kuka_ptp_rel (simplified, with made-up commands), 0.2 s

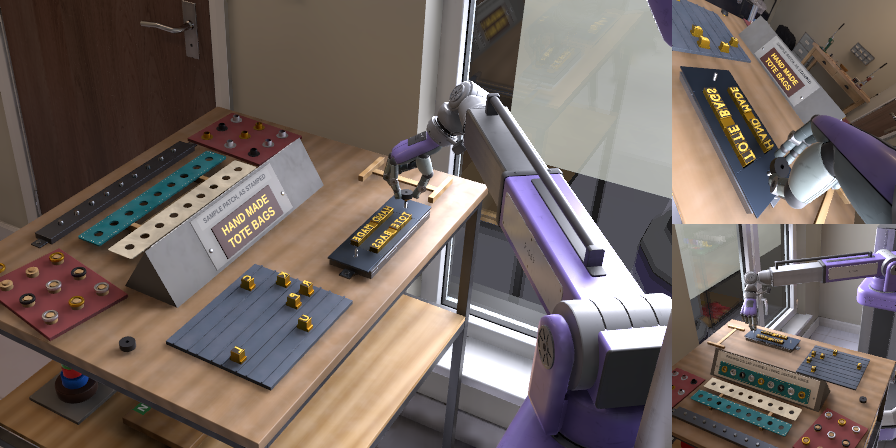R joints 51 89 228 36 -81 -79, 589 -494 61, 0 0 -100, 91 41 0, 21, tips 15 28 122, 24 63 122, 6 64 123, -8 29 64, -17 31 56. Torso joints 621. Base. Camera -88 932 1021, 42 -72 -55, -86 -51 1

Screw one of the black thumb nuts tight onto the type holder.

PTP_REL {A1 -0.04, A2 -0.33, A3 0.1, A4 0.03, A5 0.29, A6 -0.16}
GRIP(6.2)
